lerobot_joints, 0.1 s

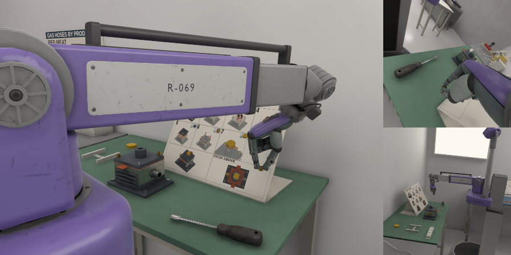R joints 6 86 137 29 -110 -127, 586 18 957, 0 0 -100, -58 82 0, 0, tips 15 40 122, 16 61 122, 7 33 70, -8 29 64, -17 31 56. Torso joints 699. Base. Camera -26 -375 1235, 67 70 -25, 72 -69 -1
{"j1.pos": 6.0, "j2.pos": 86.2, "j3.pos": 137.0, "j4.pos": 28.7, "j5.pos": -110.0, "j6.pos": -126.8, "grip.pos": 0, "thumb_x.pos": 15.3, "thumb_y.pos": 40.2, "thumb_z.pos": 122.1, "index_x.pos": 16.0, "index_y.pos": 60.7, "index_z.pos": 121.9, "middle_x.pos": 7.0, "middle_y.pos": 32.9, "middle_z.pos": 70.3, "ring_x.pos": -7.8, "ring_y.pos": 29.0, "ring_z.pos": 64.0, "little_x.pos": -17.0, "little_y.pos": 31.3, "little_z.pos": 56.3, "t1.pos": 699.5, "forward.pos": 0.0, "left.pos": 0.0, "turn_left.pos": 0.0}

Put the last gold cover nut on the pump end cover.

{"j1.pos": 6.0, "j2.pos": 86.2, "j3.pos": 136.9, "j4.pos": 28.7, "j5.pos": -110.0, "j6.pos": -126.8, "grip.pos": 0, "thumb_x.pos": 16.2, "thumb_y.pos": 49.2, "thumb_z.pos": 119.1, "index_x.pos": 17.0, "index_y.pos": 51.8, "index_z.pos": 120.0, "middle_x.pos": 7.0, "middle_y.pos": 32.8, "middle_z.pos": 69.8, "ring_x.pos": -8.0, "ring_y.pos": 29.2, "ring_z.pos": 62.7, "little_x.pos": -16.4, "little_y.pos": 30.8, "little_z.pos": 57.8, "t1.pos": 699.5, "forward.pos": -1.2, "left.pos": 1.3, "turn_left.pos": 0.0}
